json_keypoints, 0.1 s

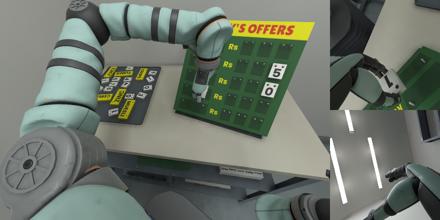R 289 -112 315, 15 44 89, 5 -90 44, 81, tips 13 -10 103, 18 89 104, 3 90 105. L 482 198 164, 57 8 -82, 80 16 58, 43, tips 13 -12 105, 17 -67 105, 3 -68 105. Base. Head 39 42. Camera 141 53 483, 46 47 -75, 62 -78 -10
{"right": {"points": [271.4, -165.3, 209.1, 286.5, -67.3, 293.3, 291.5, -157.6, 337.4], "thumb": [12.6, -10.4, 103.3], "index": [17.8, 89.1, 104.3], "middle": [3.4, 89.7, 105.3]}, "left": {"points": [413.3, 187.8, 261.8, 507.0, 202.4, 181.7, 456.6, 192.6, 145.6], "thumb": [12.6, -12.0, 104.5], "index": [17.3, -67.0, 105.3], "middle": [2.9, -67.5, 105.3]}, "base": [0.0, 0.0, 0.000], "head": [0.680, 0.733]}

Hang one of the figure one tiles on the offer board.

{"right": {"points": [271.4, -165.5, 209.1, 286.5, -67.4, 293.2, 291.5, -157.6, 337.4], "thumb": [12.6, -10.3, 103.3], "index": [17.8, 89.0, 104.3], "middle": [3.4, 89.6, 105.3]}, "left": {"points": [437.2, 128.2, 266.2, 531.9, 145.4, 190.5, 495.9, 138.0, 159.2], "thumb": [13.7, -30.9, 101.4], "index": [17.0, -53.7, 103.2], "middle": [3.2, -60.4, 104.1]}}
